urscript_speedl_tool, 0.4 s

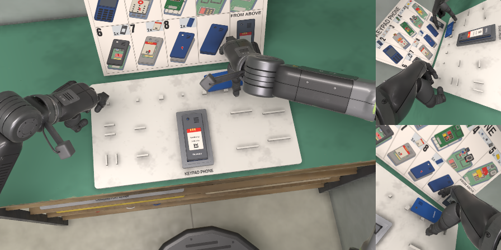R 101 832 401, 0 100 2, -20 -2 98, 96, tips 15 -10 123, 23 105 125, 6 105 125, -10 40 66, -22 39 59. L -225 807 275, 0 100 -1, -67 -1 -74, 13, tips 18 -27 107, 17 -67 108, 7 -43 74, -10 -40 66, -21 -39 59. Base. Camera 892, 0 95 30, 100 1 0

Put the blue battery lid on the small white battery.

speedl(in_tool([0.000, -0.001, 0.021, 0.00, 0.00, 0.00]), a=5) # right
rq_move(87) # right
set_thumb([0.000, 0.028, 0.001]) # right
set_index([0.000, -0.042, 0.001]) # right
set_middle([0.000, -0.043, 0.001]) # right
set_ring([0.000, 0.000, 0.000]) # right
set_little([0.000, 0.000, 0.000]) # right
speedl(in_tool([0.000, 0.000, 0.000, 0.00, 0.00, 0.00]), a=5) # left
rq_move(219) # left
set_thumb([0.000, 0.000, 0.000]) # left
set_index([0.000, 0.000, 0.000]) # left
set_middle([0.000, 0.000, 0.000]) # left
set_ring([0.000, 0.000, 0.000]) # left
set_little([0.000, 0.000, 0.000]) # left
set_base([0.000, 0.000, 0.000])
